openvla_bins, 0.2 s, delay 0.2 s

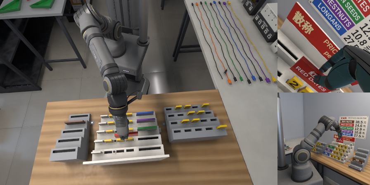R -51 162 575, 2 55 84, 7 84 -55, 0, tips 13 30 104, 14 46 105, 6 38 53. Base. Camera 1625, -1 -46 -89

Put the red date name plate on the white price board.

146 134 141 128 128 128 0 128 128 128 128 128 128 128 128 128 128 128 128
